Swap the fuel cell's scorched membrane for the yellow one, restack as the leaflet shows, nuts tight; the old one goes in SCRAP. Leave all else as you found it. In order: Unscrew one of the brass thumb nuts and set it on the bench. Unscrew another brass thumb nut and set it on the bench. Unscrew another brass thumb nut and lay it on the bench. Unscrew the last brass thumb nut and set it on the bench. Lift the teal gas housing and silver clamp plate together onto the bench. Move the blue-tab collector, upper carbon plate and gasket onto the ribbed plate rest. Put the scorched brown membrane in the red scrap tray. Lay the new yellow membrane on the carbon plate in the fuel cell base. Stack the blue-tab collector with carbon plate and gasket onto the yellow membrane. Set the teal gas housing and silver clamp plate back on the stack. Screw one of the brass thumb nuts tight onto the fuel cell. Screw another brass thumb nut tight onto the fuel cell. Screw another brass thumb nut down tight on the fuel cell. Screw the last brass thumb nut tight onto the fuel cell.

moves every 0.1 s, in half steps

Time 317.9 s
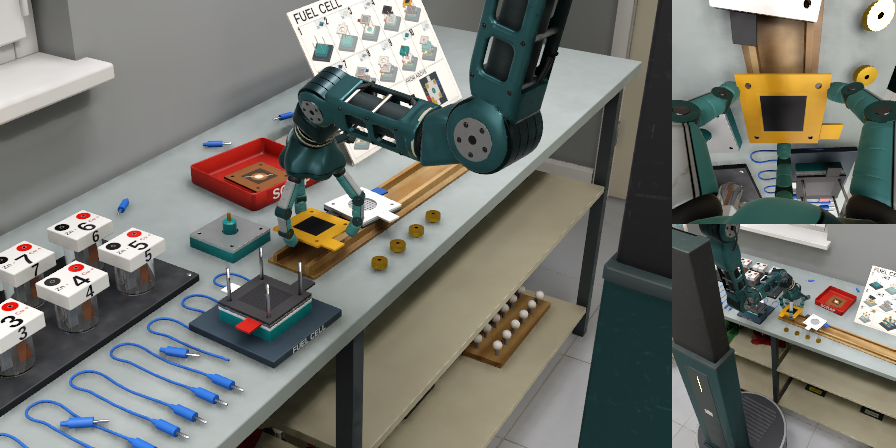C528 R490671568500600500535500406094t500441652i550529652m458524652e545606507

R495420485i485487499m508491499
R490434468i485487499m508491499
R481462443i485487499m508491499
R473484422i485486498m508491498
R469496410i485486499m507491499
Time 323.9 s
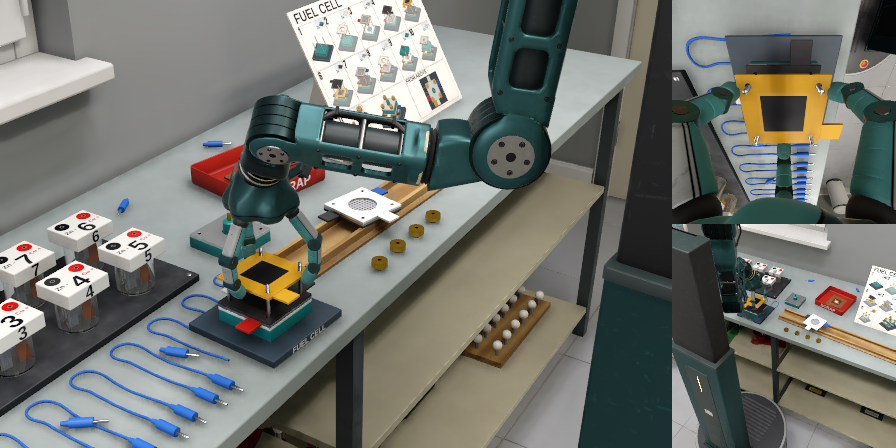C528 R474663521500600500540500408094t500441652i550529652m457525652e547607500

R500506500i487485499m505489499
R500514500i487485499m505489499
R500524500i487485499m505489499
R500530500i487485499m505489499
R500530500i487485499m505489499
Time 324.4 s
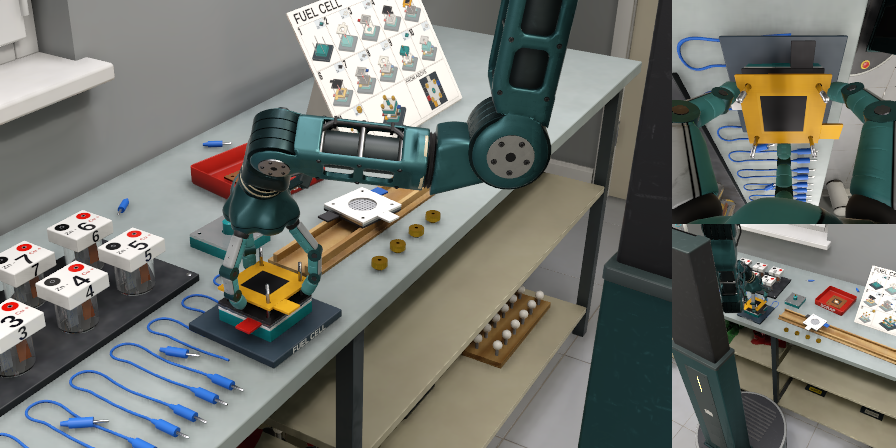C528 R474668521500600500540500408094t500441652i550529652m457525652e547607500

R500526500i487485499m505489499
R500514500i487485499m505489499
Ri487485499m505489499
Ri487485499m505490499
Ri487485499m505490499
Rt500511500i490490500m504493500
Rt500504500i497496500m501497500
Rt500499500i501500500m499500500
Rt500499500m499501500
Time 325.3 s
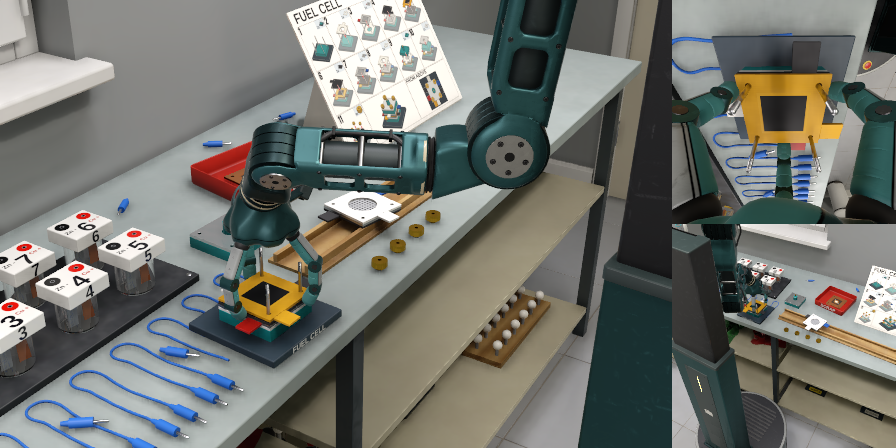C528 R474671521500600500540500408097t500439652i552530652m456525652e547607500

Rt500498500i501501500m498501500
Rt500498500i502501500m498501500
Rt500495500i505503500m494504500
Rt500491500i509505500m486508500
R500496500t500494500i506503500
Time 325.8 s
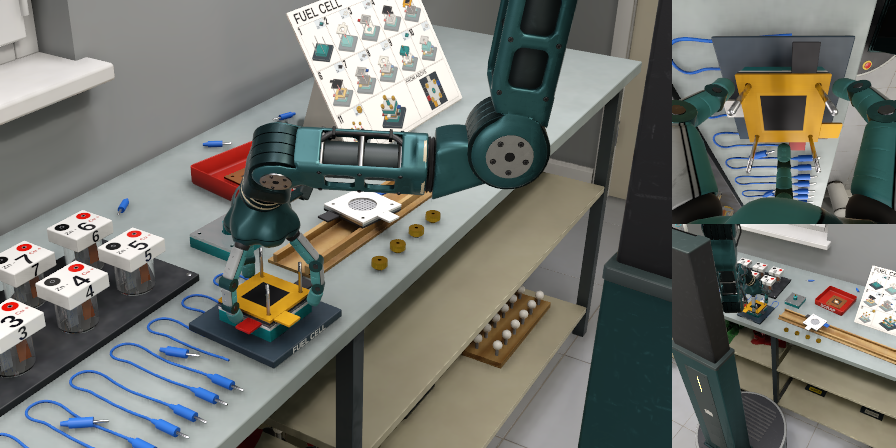C528 R474671521500600500540500408115t500432652i558534653m447531653e547607500

R500474500t500498500i502501500
R501450503t500501500
R505434510t500501500
R513432525500502500500
R525454551501504498500
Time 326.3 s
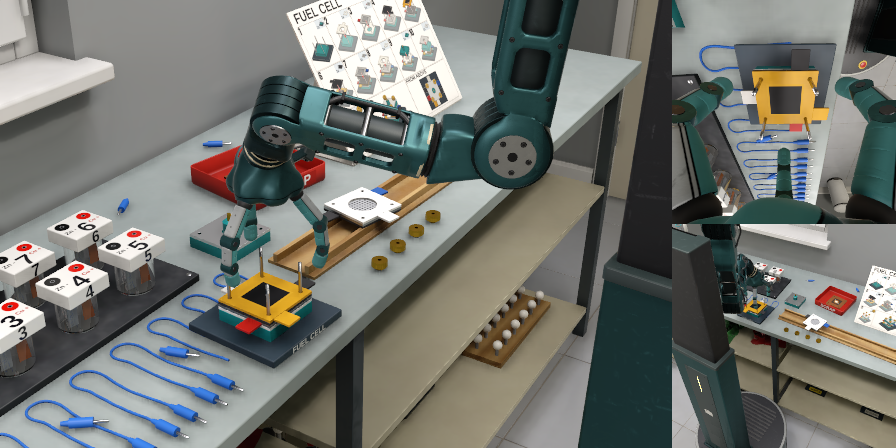C528 R476657525499600500539501408119t500432652i559534652m441534652e548607500

R533480575499504497500
R539494588498504499500
R542498592500506500500
R544500591502506501500
R543500593502506501500
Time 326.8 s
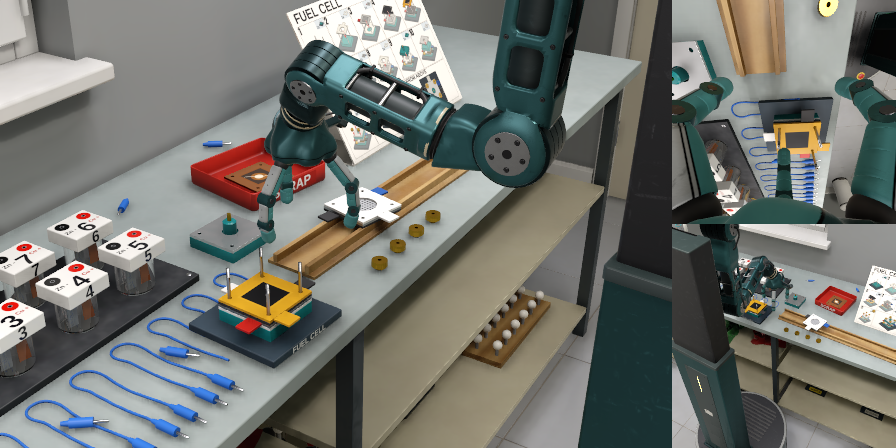C528 R488655549500600499535499406119t500432652i559534652m441534652e551607501

R543500593503506499500
R542500592501506498500
R542500592501506498500
R543500593
R543498593502504501500
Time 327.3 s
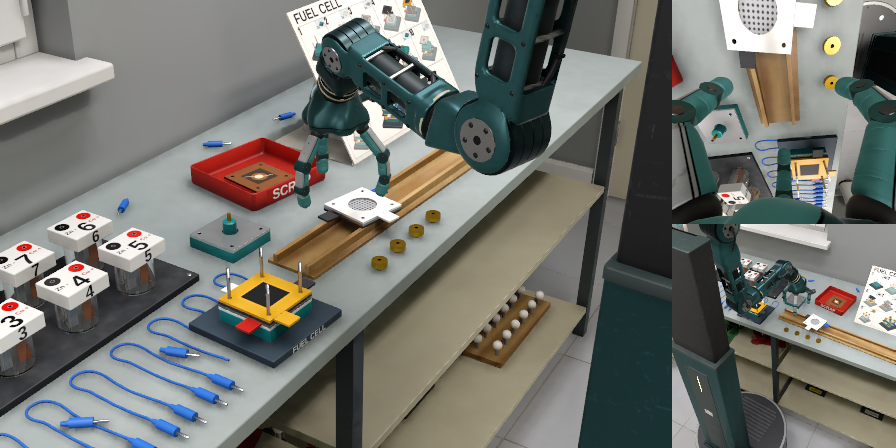C528 R498655573500600499531499405119t500432652i559534652m441534652e547606507

R542500592502506501500
R540506586503506499500
R536514579501506498500
R524540555
R514564530
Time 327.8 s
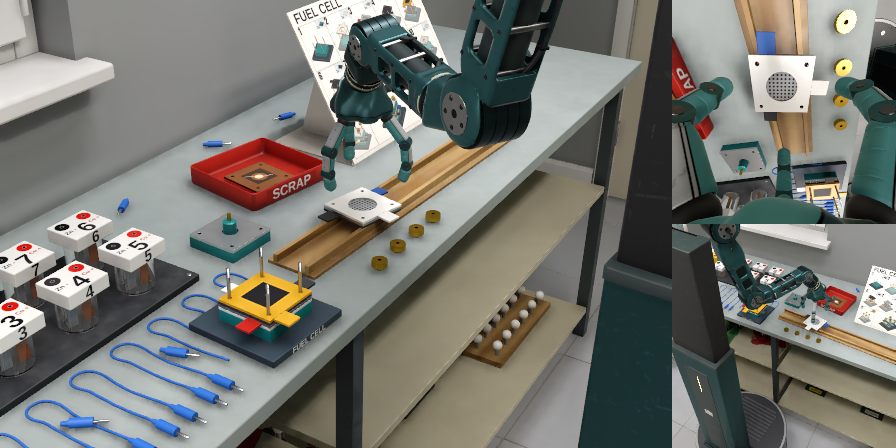C528 R509662595500600499526499403119t500432652i559534652m441534652e543604519

R505566510
R500552500
R499530497
hold
hold
R500500500
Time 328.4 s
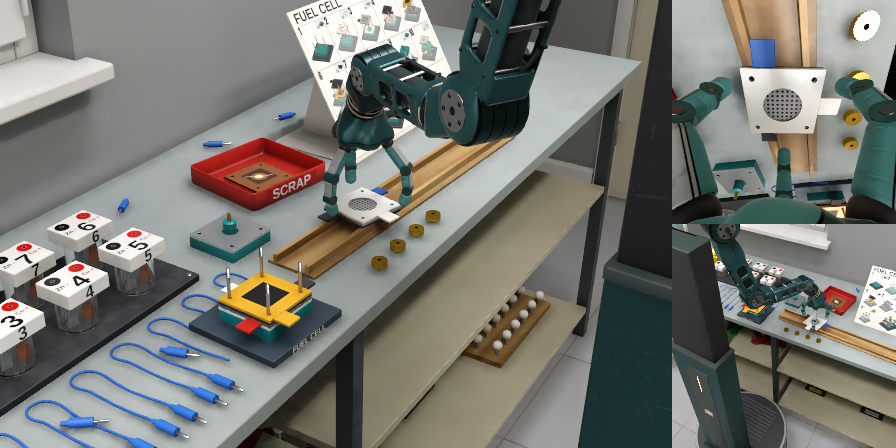C528 R509671596500600500526500403119t500432652i559534652m441534652e543604520

R500502500
R500516500
R500528500
R502530501
R502524501502500501500
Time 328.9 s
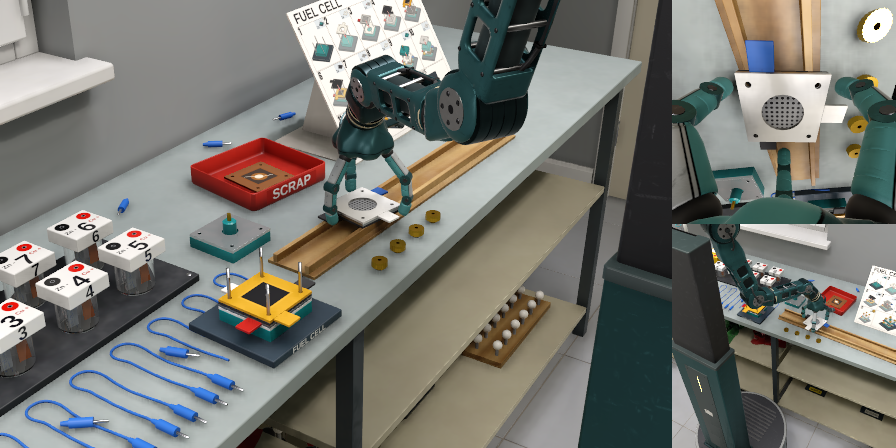C528 R509675596501600500526500403119t500432652i559534652m441534652e543603521

R500512500
hold
hold
Rt500503500i498499500m502499500
Rt500508500i493496500m507496500
Rt500512500i490494500m510494500
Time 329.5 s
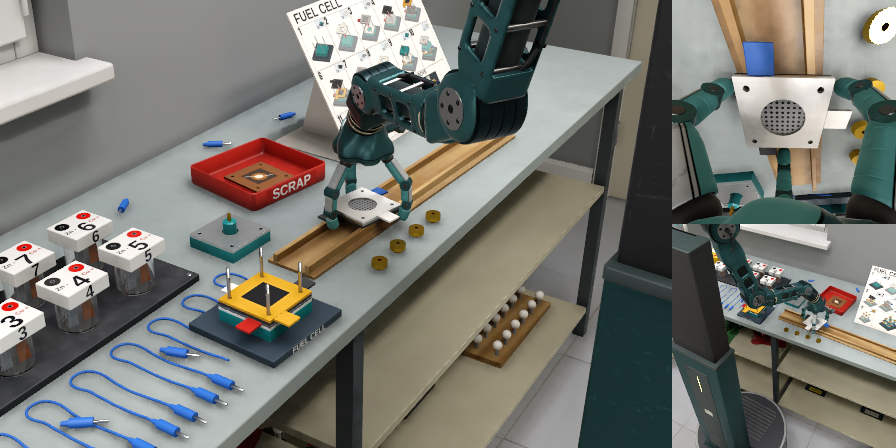C528 R509678596500600501526501403114t500435652i557533652m444533652e543604521

Ri490494500m511494500
Rt500495500i496497500m504497500
Rt500498500i496497500m502499500
Rt500503500i491495500m505497500
Rt500509501i488493500m509495500
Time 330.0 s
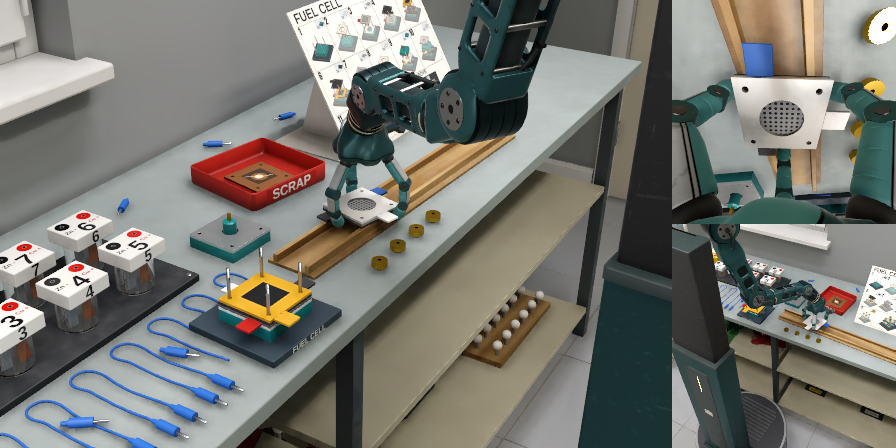C528 R509678596500600501526501403099t500438652i549529652m453527652e543604521

hold
R500500500t500514500i485491499m511493499
hold
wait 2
R500482500
R500460500
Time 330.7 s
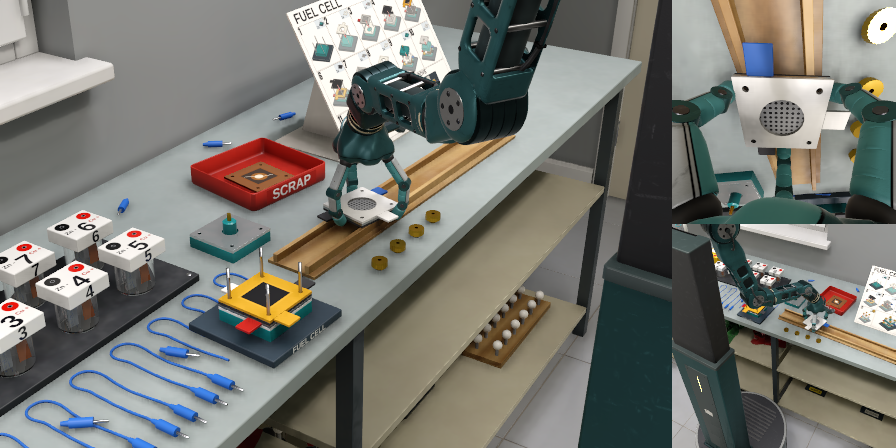C528 R509676596500600500526500403095t500439653i549528653m457525653e543604521

R499434502
R498416499
R494414487
R487426471498498499500i485490498
R476452447498496499500i485490498
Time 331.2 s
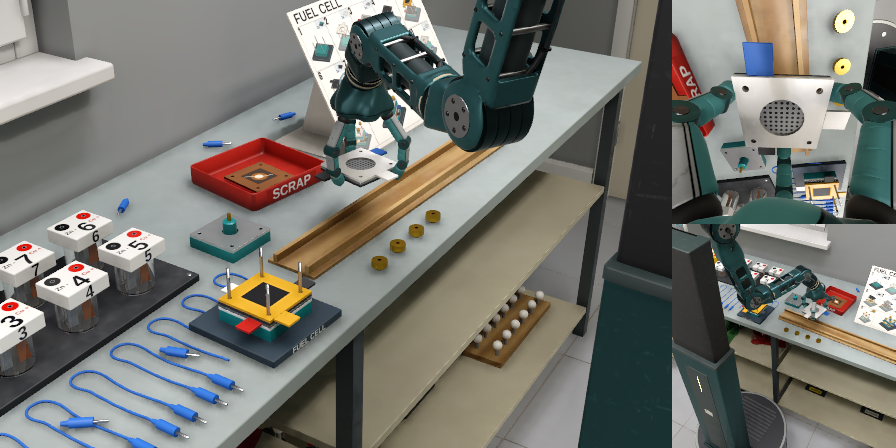C528 R508658594500600501526501404095t500439653i549528653m457525653e544605517

R464476426500494500500i485490498
R459492411500494500500i486490498
R456498404500494500500i486490498
R456500404497494501500i486490498
R457500407497494501500i486490498
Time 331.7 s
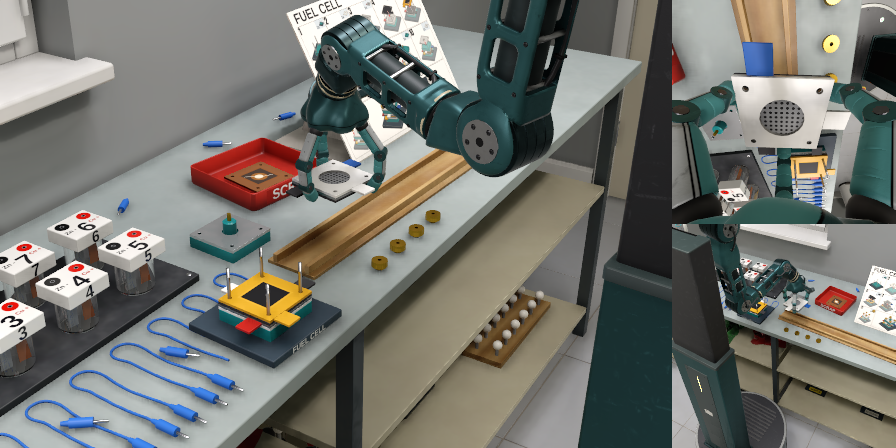C528 R497654569500600501532500405095t500439653i548528652m457525653e548607505

R457500407500494500500i486489499
R455500406500494500500i486489499
R455498406497494501500i486489499
R455498406497494501500i486489498
R456500404500494500500i486489498
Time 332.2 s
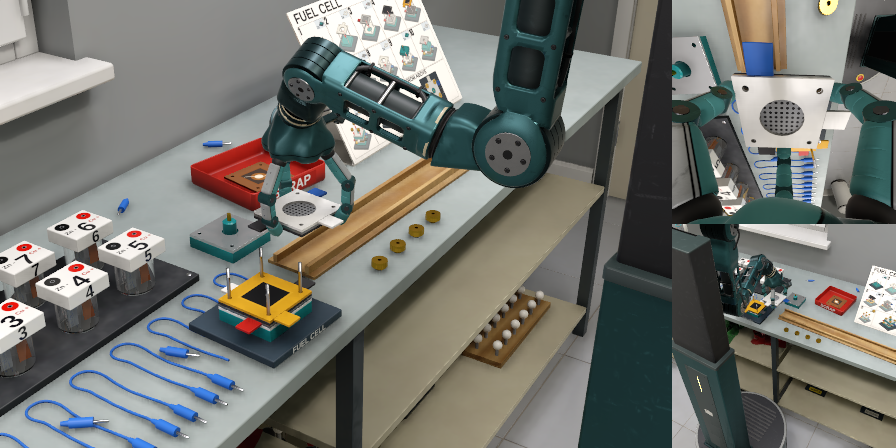C528 R484654543500600501537501407095t500439653i549528652m457525653e551607501

R458500405500494500500i486489498
R460498414497494501500i486489499
R465500424497494501500i486489499
R476510452i486489499
R489518476i486488499
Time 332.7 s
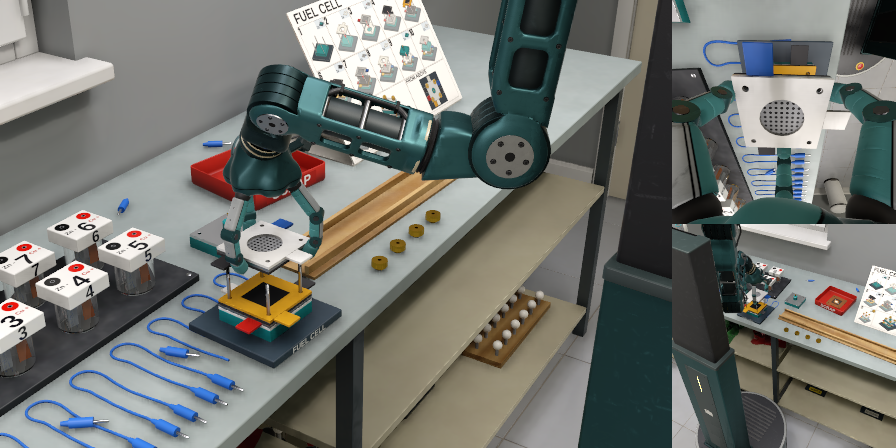C528 R475655522500600501542501409095t500439653i549528652m457525653e547607500

R495512492i486488499
Ri486488499m509495499
Ri486488498
R502498501i486488498
Ri486488498
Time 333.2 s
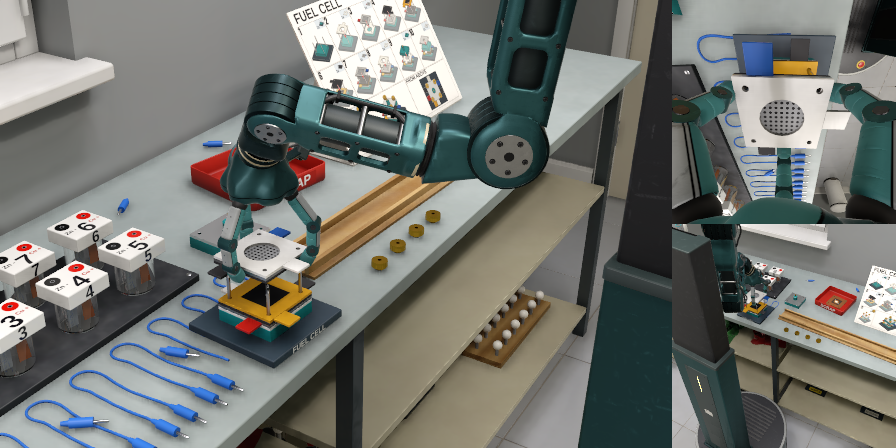C528 R474657521500600500542500409095t500439653i548528652m457525653e547607500

Ri487488499
Ri487488499m508496499
R501502498i487488499
R504508498500498500500i487488499
R503512499500496500500i487488499
R503512499i487488499
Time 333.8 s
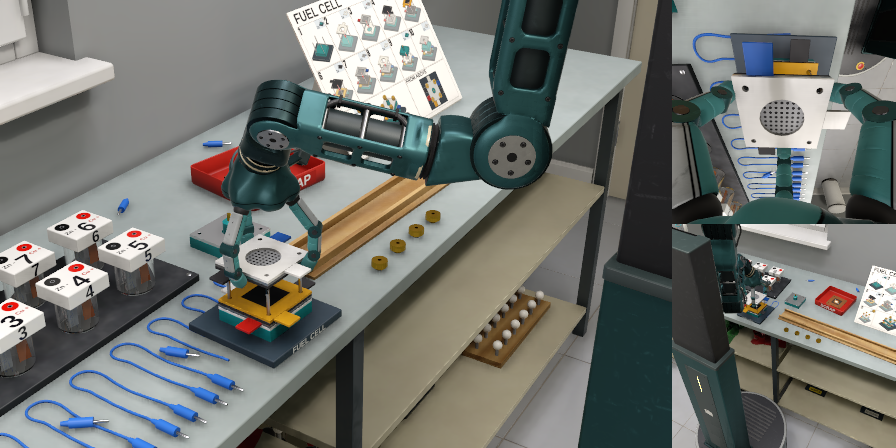C528 R474659521500600500543500410095t500439653i549528653m457525653e548607500

R500514500i487488499
R500516500i487488499
R500512500500498500500i487488499
R500504500500494500500i487487499
Ri487487499
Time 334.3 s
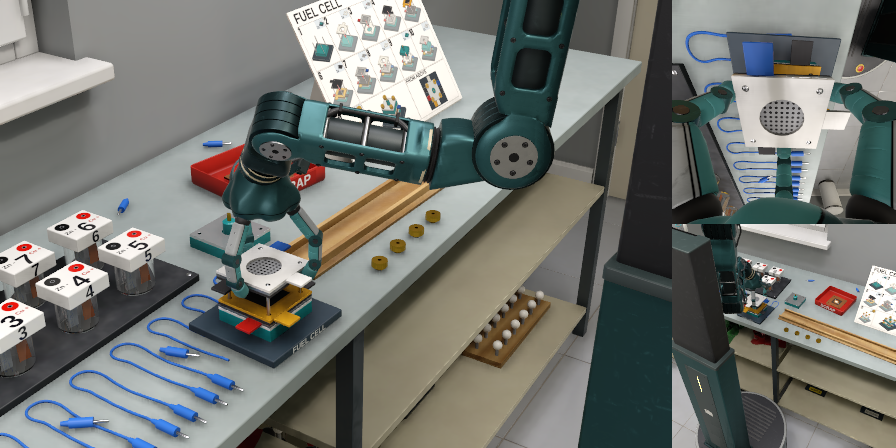C528 R475662521500600500546500411095t500440653i549528653m457525653e548607500

Ri487487499m507496499
R500498500500502500500i487487499
R500498500500508500500i487487499
R500498500500510500500t501513499i487487498
Rt501513499i487487498
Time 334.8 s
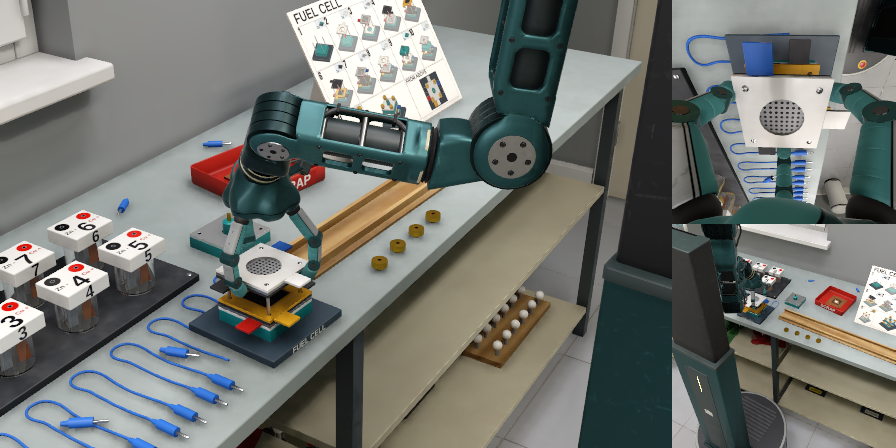C528 R474662521500600500541500409095t500440652i549528653m457525653e548607500

Ri487487499m507497499
R500498500500496500500t501513500i487487499
R500498500500494500500t501513500i487487499
Rt501513500i487487498m507497499
Rt501513500i487487498m507497499
Rt501513500i487487498m507497499
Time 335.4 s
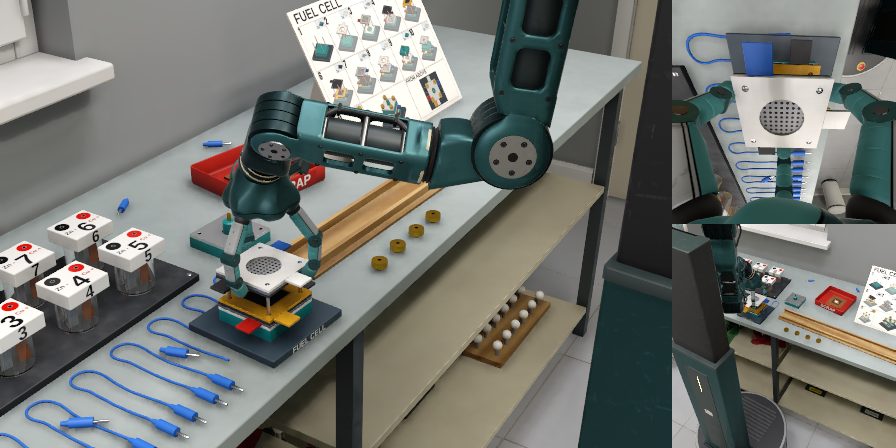C528 R474662521500600500543500410095t500439652i548528653m457525653e548607500

Rt501513500i487487499m507497499
R500500500t501513500i487487499m507497499
R500502500t501513500i487487499m506497499
R500502500t501513500i487487498m506497499
R500504500t501513500i487487498
Rt501513500i488487498
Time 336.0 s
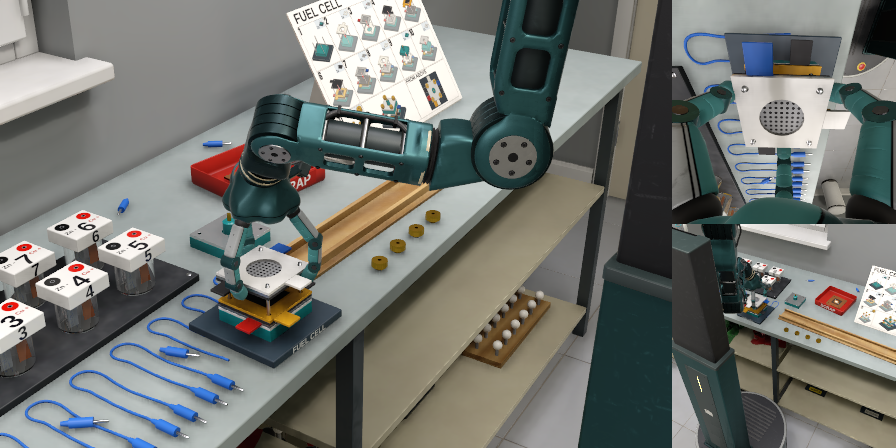C528 R474663521500600500543500410095t500439652i548528652m457525653e548607500

Rt501513500i488487498
Rt501513500i488487498
Rt501513500i488487499
Rt501513500i488487499
R500500500t501513500i488487499
R500506500t501513500i488487499
R500508500t501513500i487486499
R500510500t501513500i487486499
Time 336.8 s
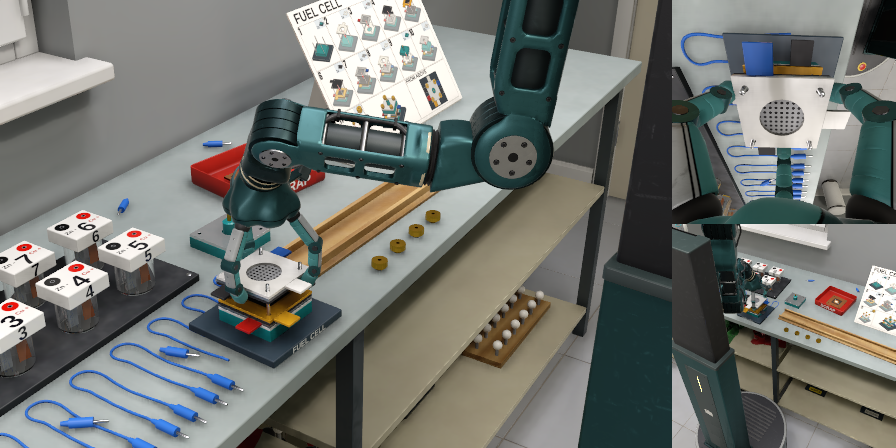C528 R474665521500600500543500410095t500439652i548528652m457525653e548607500

R500514500t501513500i488486498
R500522500t501513500i488487498
R500524500t501513500i488487498
R500520500t501513500i488487498
R502512501t501513500i488487499
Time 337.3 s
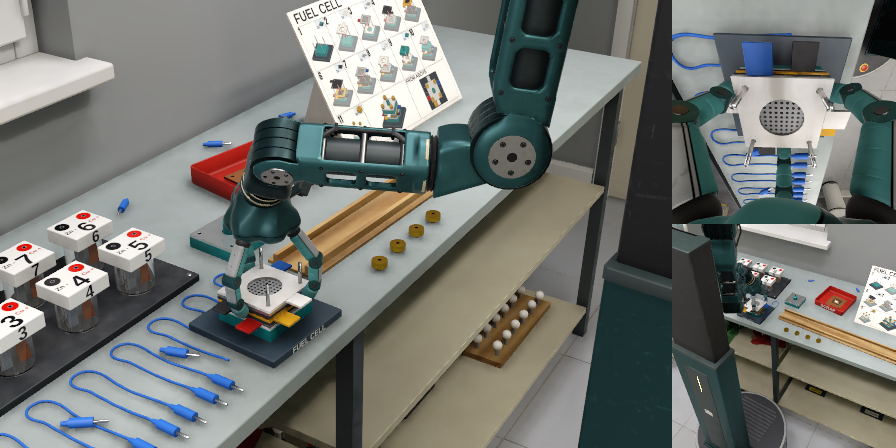C528 R474670521500600500543500410095t500439652i548528652m457525652e548607500

Rt501513500i488487499
Rt501513500i488487499m506497499
R500500500t501513500i488487499m506497499
Rt501513500i488487499
Rt500506500i494493500m503499500
R500500500t500499500i499500500m500500501
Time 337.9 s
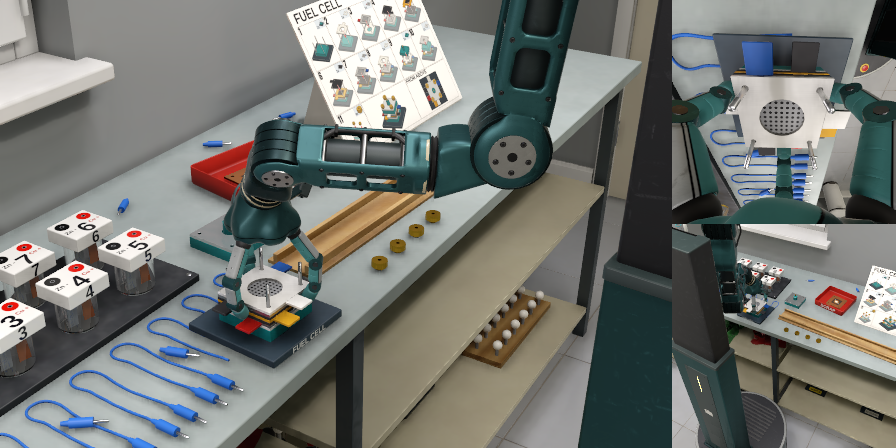C528 R474671521500600500543500410095t500439652i549528652m457525652e548607500

Ri501500500m499501500
Rt500499500i501501500m499501500
Rt500498500i502501500m498501500
Rt500498500i502501500m497502500
Rt500493500i507504500m489506500
Ri508505500m485508500
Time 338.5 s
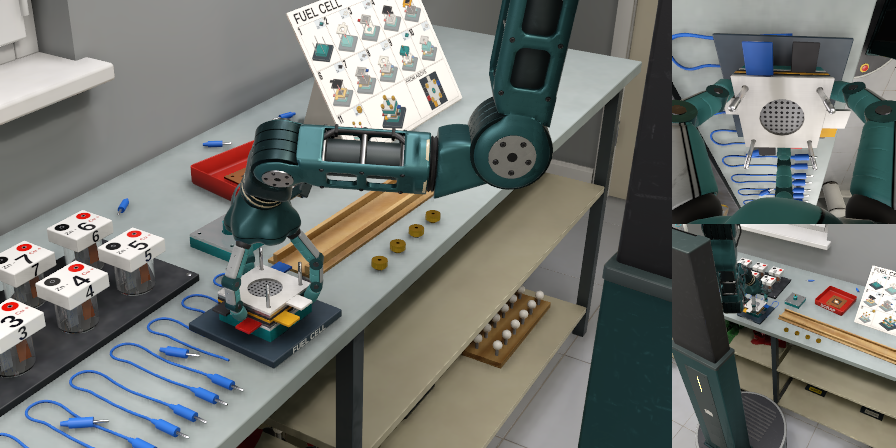C528 R474671521500600500543500410102t500436652i552530652m454527653e548607500

R500486500t500497500i506503500
R500460500t500501500m494503499
R500432500
R500410500
R499406506m501500500
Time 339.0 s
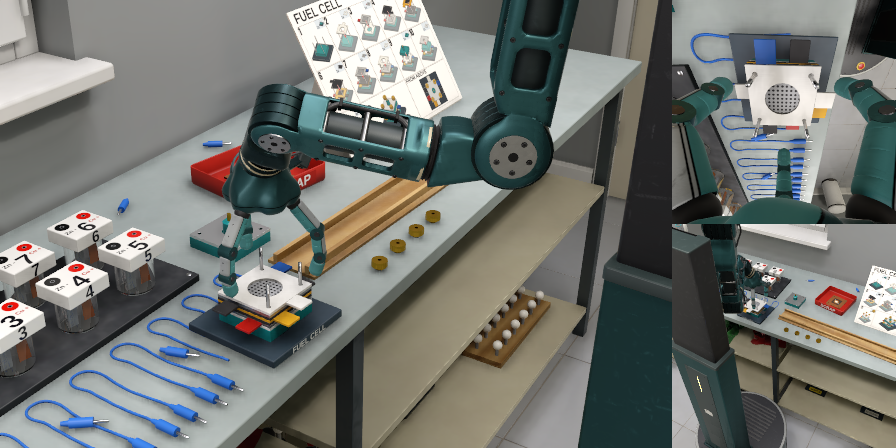C528 R474657521500600500543500410119t500432652i558534653m441534652e548607500

R494416517
R487436536
R479460560500502500500
R473480582
R470494594
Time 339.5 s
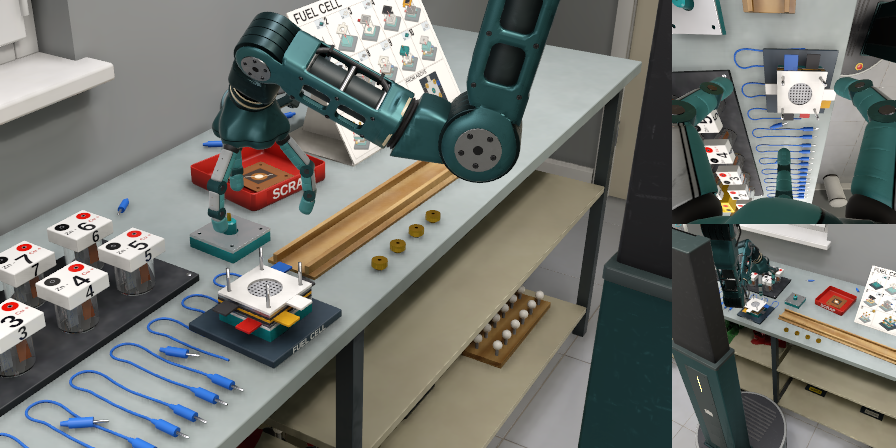C528 R470642533500600500543500410119t500432652i558534653m441534652e539606503

R469500599
R469500599502502501500
R470500597
R469500599
R470504594501502498500
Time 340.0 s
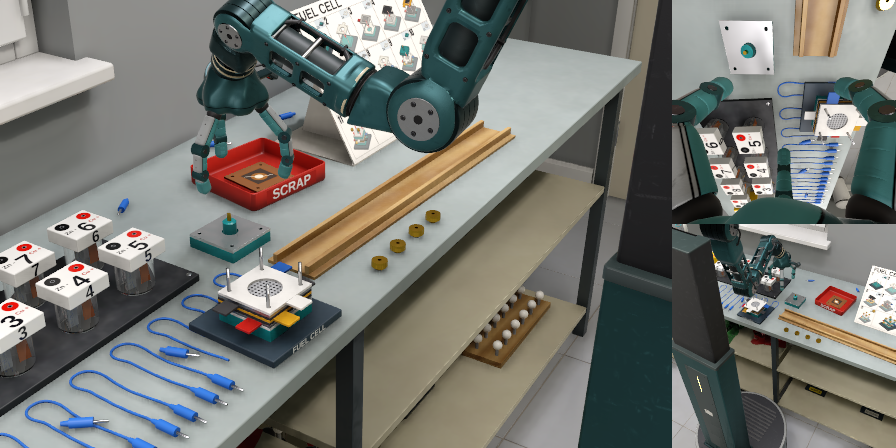C528 R462642561500600500542500409119t500432652i558534653m441534652e525601515

R470512585
R477530568502502501500
R486554545
R492576524
R497592508
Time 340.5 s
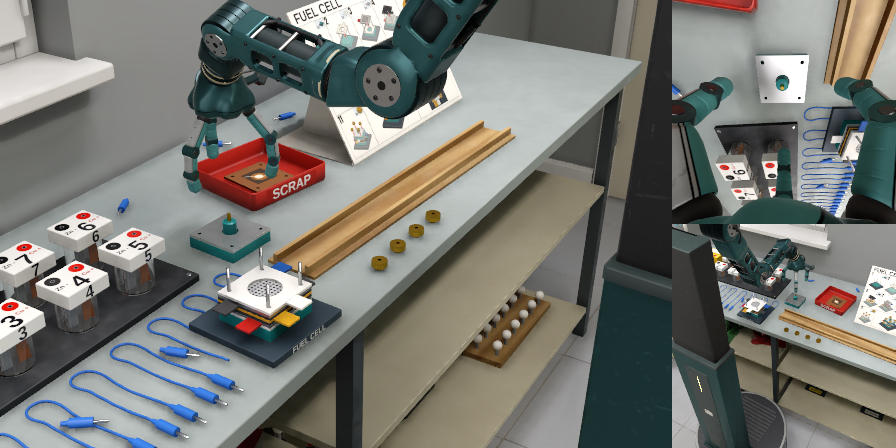C528 R457653577501600499540499409119t500432652i558534653m441534652e518595524

R500590500
R499574497
R499548497
R499520497
hold
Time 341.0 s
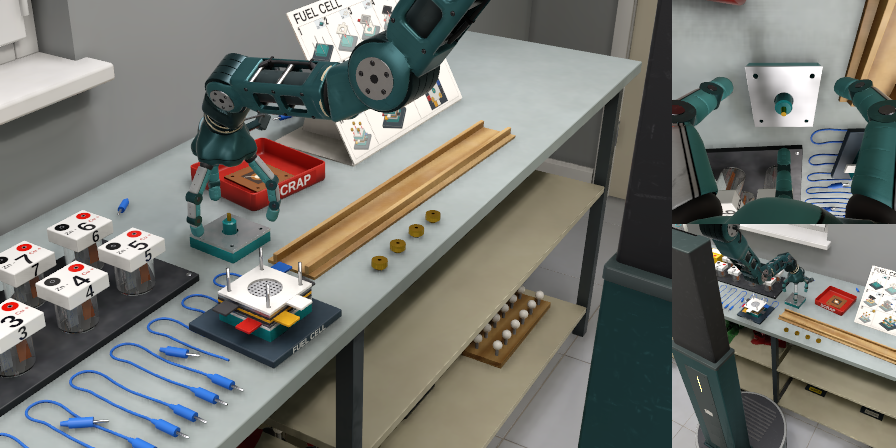C528 R456669577500600500540500409119t500432652i558534653m441534652e516594525

hold
hold
hold
R502524501
R502544501
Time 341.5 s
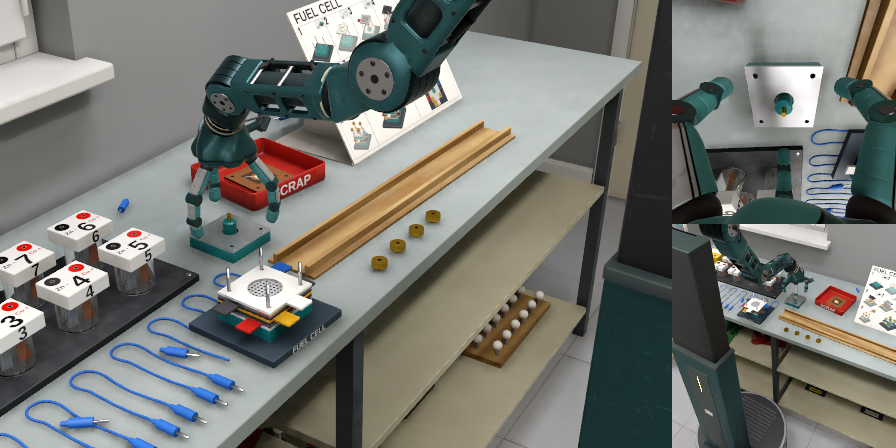C528 R457671577500600500541500409119t500432652i558534653m441534652e515594525

R501546498
R501536498
R500520500
R500506500
hold
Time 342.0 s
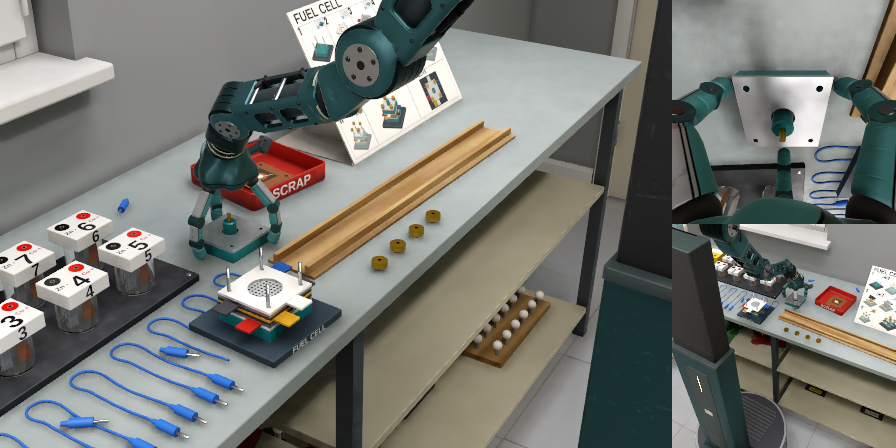C528 R457679577500600500541500409119t500432652i558534653m441534652e512591528

hold
hold
Rt500503500i498499500m503498500
Rt500509500i493496500m508496500
Rt500512500i490494500m511494500
Ri490494500m511494500
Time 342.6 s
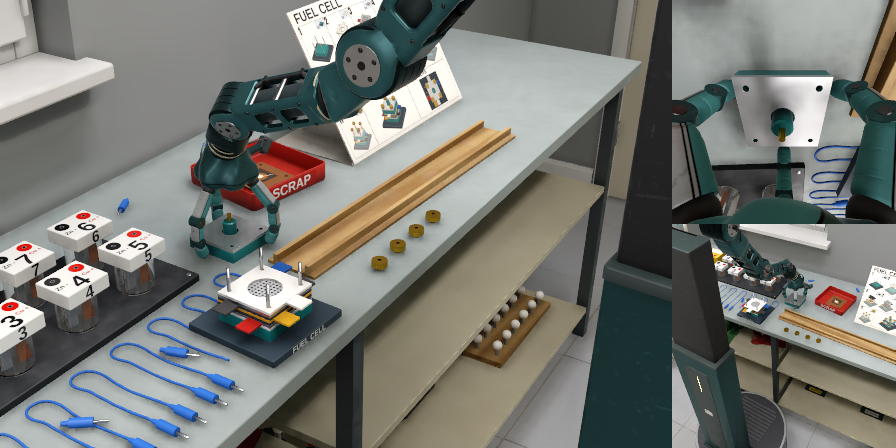C528 R457679577500600500541500409105t500439652i553530653m448530652e512591528

R500500500t500496500i499500500m501499500
Rt500502501i490494500m508496500
Rt500512500i480488498m517490498
Rt500520499i473484496m525486496
Rm520488496
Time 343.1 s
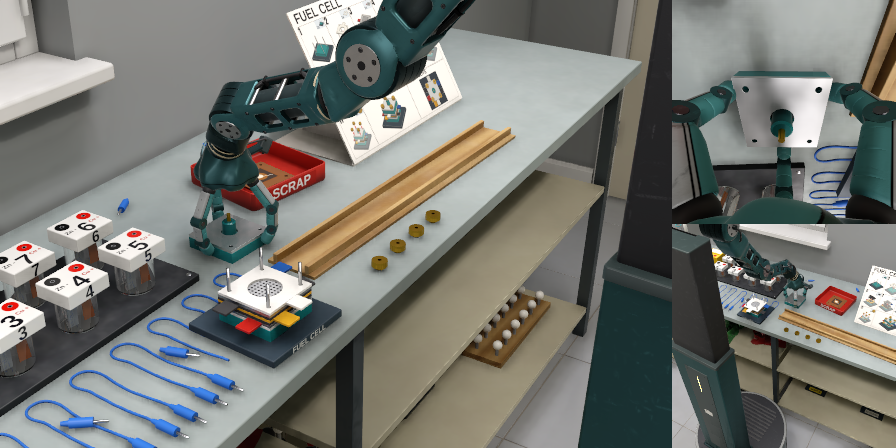C528 R457679577500600500540500409095t500439653i549528652m456525652e512591528

Rt500519499
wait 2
R500480500i476485496
R500458500
R500432500
R500412500
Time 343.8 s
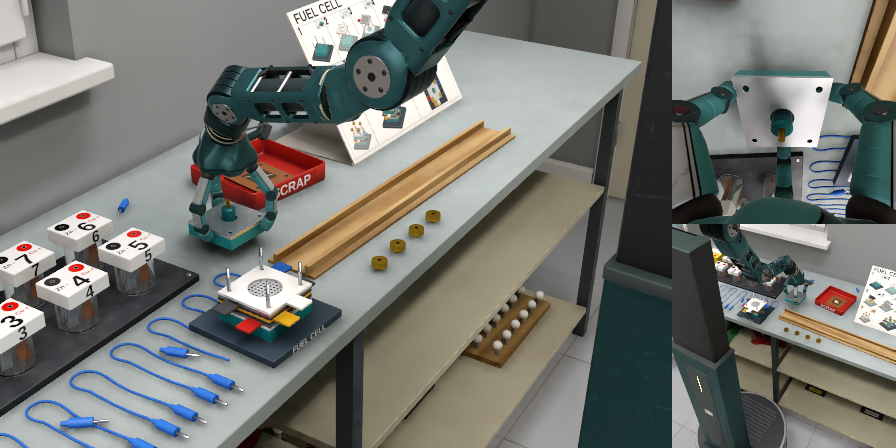C528 R457671577500600500540500409094t500440653i549528652m457525652e516594525

R500398500i476485496
R501394498i476484496m518489497
R500396496i476484496m518489497
R503404488i476484496m518489497
R511430464i476484496
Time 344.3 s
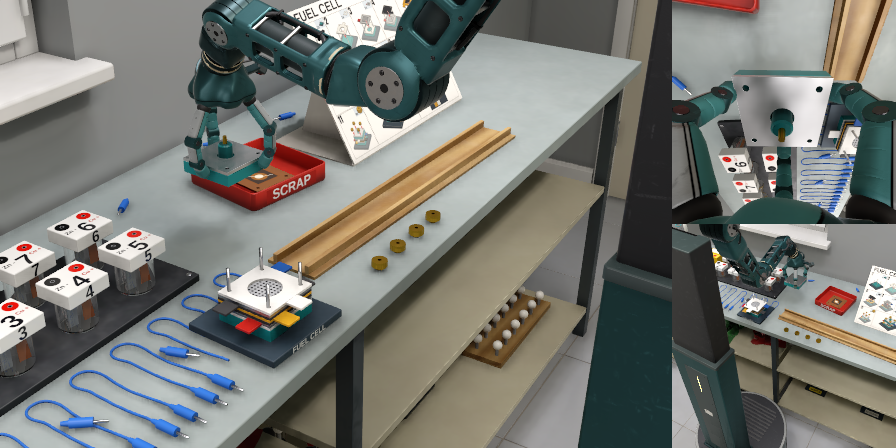C528 R457644576500600500540501409094t500440653i549528652m457525652e519596523

R520458437i476484496m518489496
R527480415i476484496m518489496
R530492403i477483496m517489496
R532498400i477483496m517489496
R532500400i477483496m517489496
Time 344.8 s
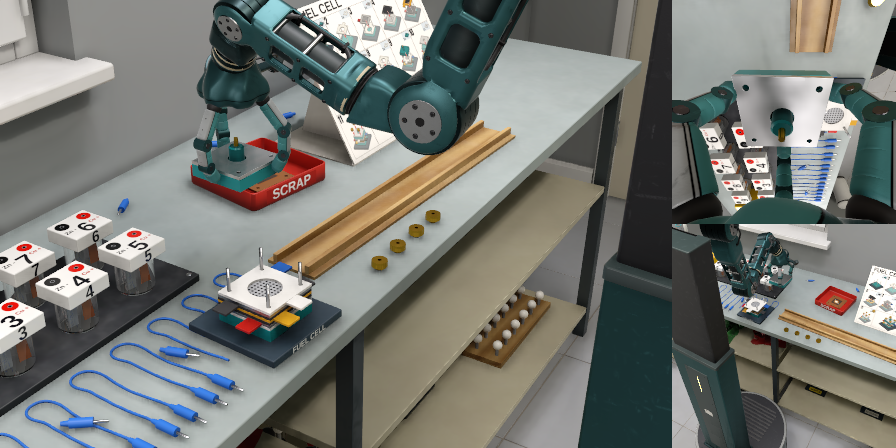C528 R464638553500600501540501409094t500440653i549528652m458524652e528602511

R530500399i477483496m517489496
R530500399i477483496m517489496
R531502401i477483496m517489496
R529506412i477482496m517489497
R521518436i477482496m517489497
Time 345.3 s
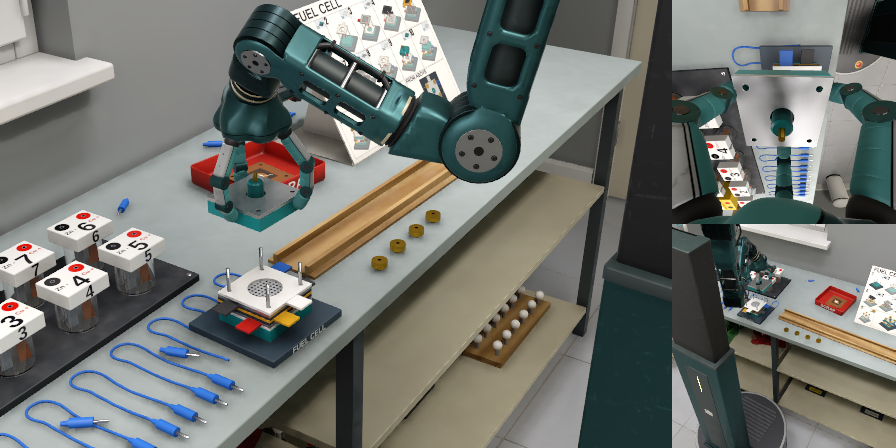C528 R473639526500600501540501409094t500440653i549528652m458524652e541606501

R512532462i477482496m517489496
R503544483i477482496m517489496
R501550494i477482496m517488496
R501546498i478482496m517488497
R500538500i478481496m517488497
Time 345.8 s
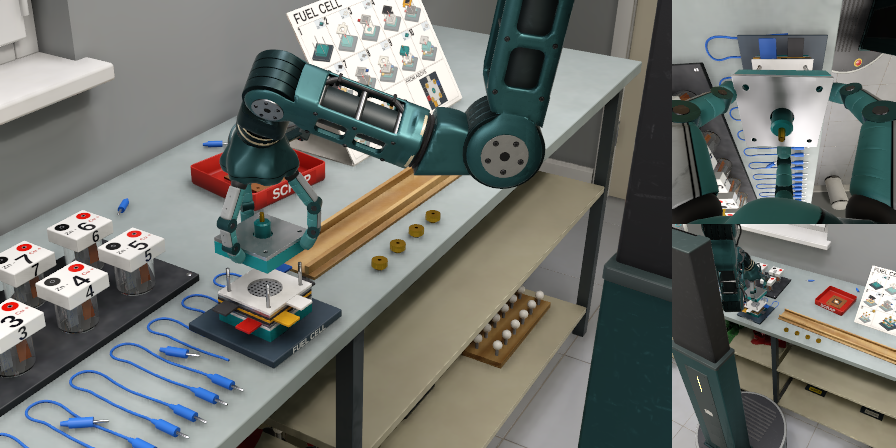C528 R474651521500600500540500409094t500440653i549528652m458524652e546607500

R500520500i478481496m517488497
Ri478481496m517488496
Ri478481496m517488496
Ri478481496m517488496
R500498500i478481496m517488496
R500504500500498500500i478480496m516488496
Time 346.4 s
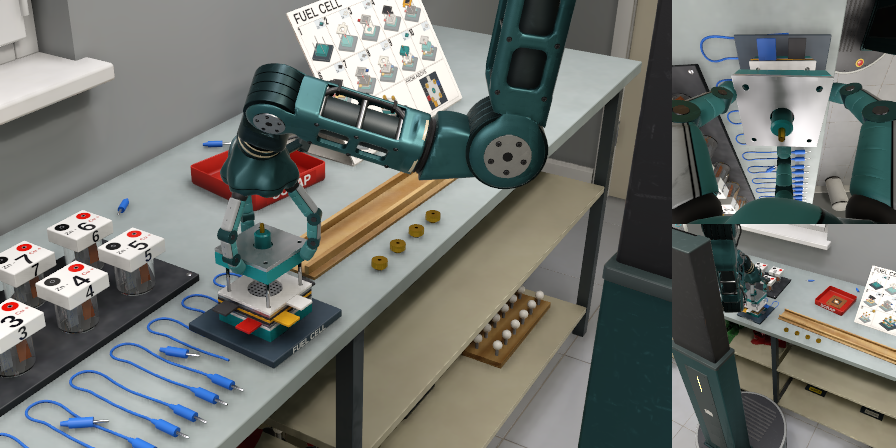C528 R474654521500600500540500409093t500440653i549528652m458524653e546607500

R500510500500496500500i478480496m516488496
R500512500i478480496m516488497
R500512500i478480496m516488497
R500514500i478480496m516489497
R500514500i478480496m516489497
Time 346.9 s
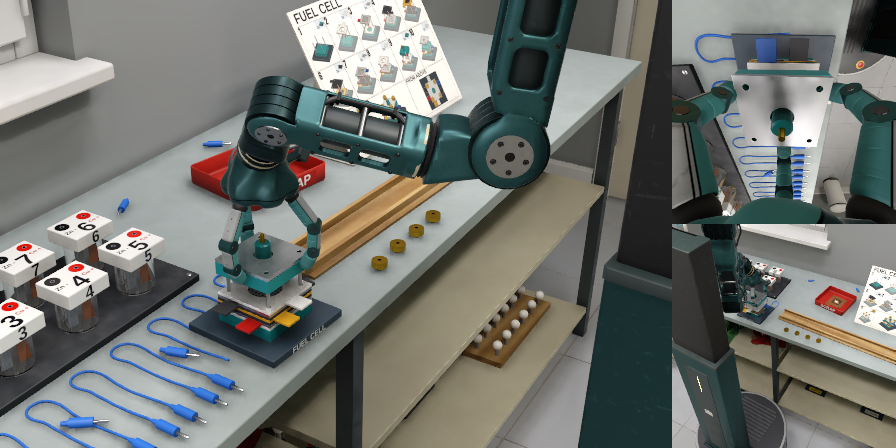C528 R474658521500600500542500409093t500440653i549528652m458524653e547607500

R500508500i478480496m516489497
Rt501519499i478480496m516489497
Ri478480496m515489497
Ri478479496m515489497
Ri478479496m515489497
R500500500t501520499i478479496m515489497
R500502500i478479496m515489497
R500504500t501520499i478479496m515489497
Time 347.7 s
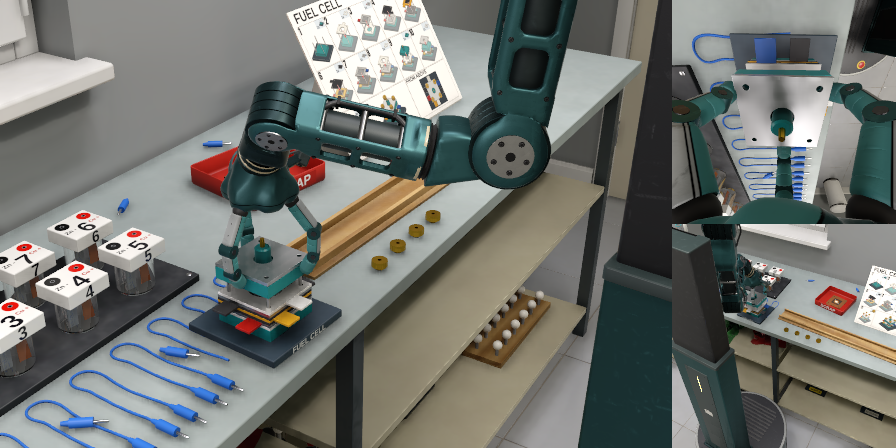C528 R474659521500600500542500409093t500440653i549528652m458524653e547607500

R500504500t501520499i478479496m515489497
R500504500t501520499i478479496m515489497
Rt501520499i478479496m514489497
Rt501520499i478479496m514489497
Rt501520499i478479496m514489497
Rt501520499i478478496m514489497
R500500500t501520499i478478496m514489497
Rt501520499i478478496m514489497
Ri478478495m514489497
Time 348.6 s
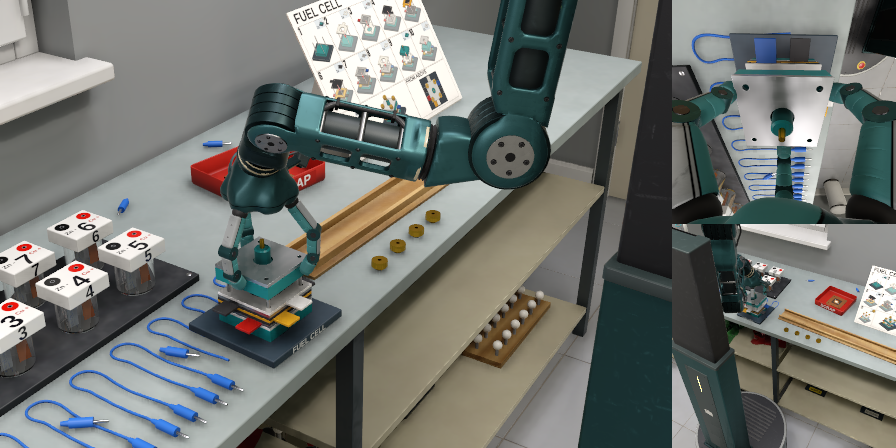C528 R474659521500600501542500409093t500440653i549528652m458524653e547607500

R498500499i478478495m513489497
Ri478478495m513489497
R500500500i479478495m513490497
R502500501t501521498i479478495m513490497
Rt501521498i479478495m513490497
Rt501521499i479478496m513490498
R501500503t501520499i478477496m513490498
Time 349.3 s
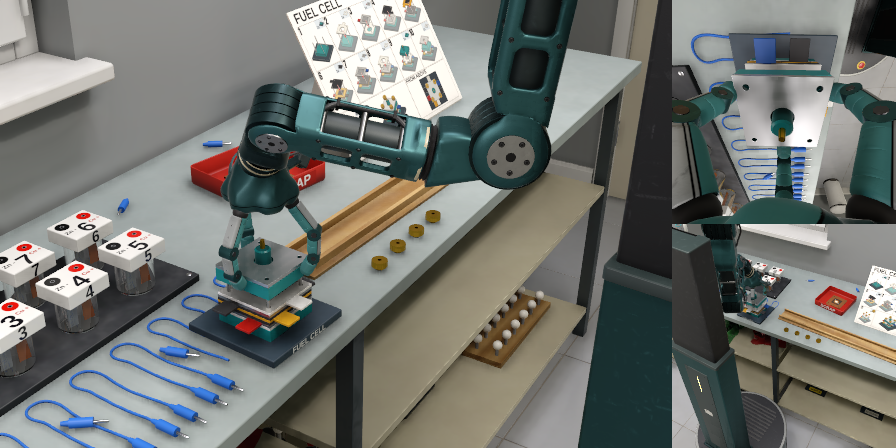C528 R474659521500600500542500409093t500440653i549528652m458524653e547607500

Rt501520499i478477496m513490498
R497498501i478477495m513490497
Rt501521498i478477495m513490497
Rt501521498i478477495m512490497
R497498498t501521498i478477495m512490497
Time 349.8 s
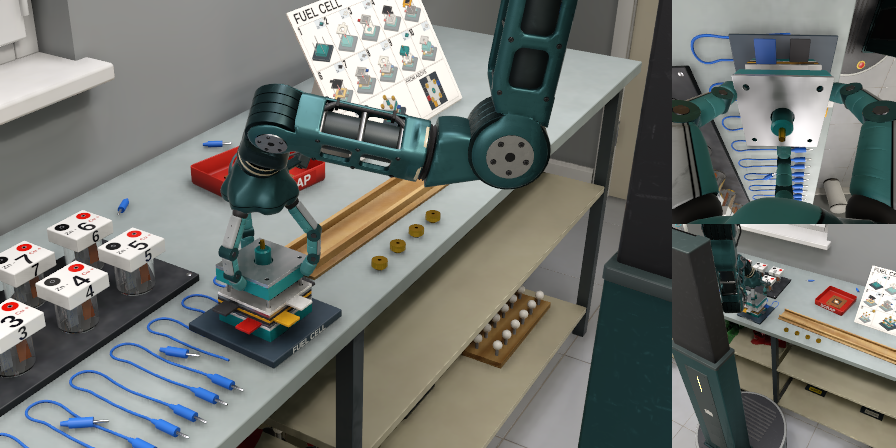C528 R474660521500600500542500409093t500441653i549528652m458524653e547607500

Rt501520499i479477496m512490498
R500498500t501520499i479477496m512490498
Rt501521499i478477496m512490498
Rt501520499i478476496m512490498
Rt501521498i478476495m512490497
Rt501521498i478476495m511490498
Rt501521499i478476495m511491498
Rt501520499i478476495m511491498
Rt501520499i478476495m511491498
R500500500500498500500t501520499i478476495m511491498
R500500500500494500500t501521498i478476495m511491498
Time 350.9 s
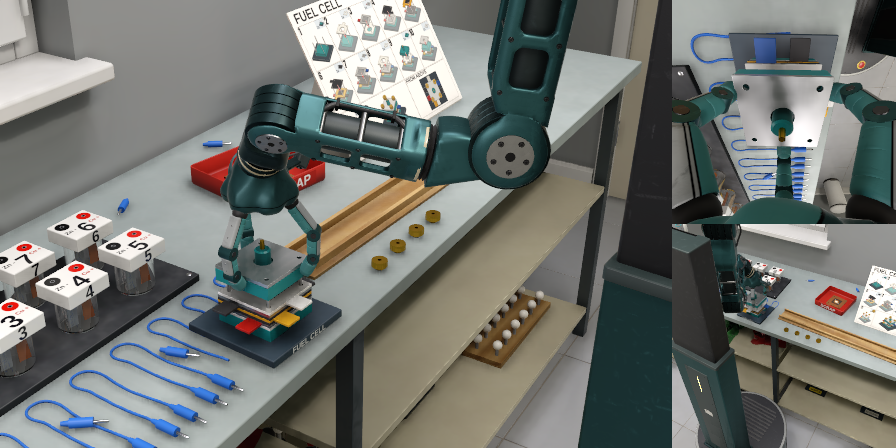C528 R474660521500600500542500409093t500440653i549528652m458524652e547607500

R500498500499492502500t501521498i478476495m511491498
Rt501521498i479476495m511491498
Rt501521498i480476496m511491498
R497498501500504500500t501521499i480476496m510491498
R497498501500512500500t501521499i480476496m510491498
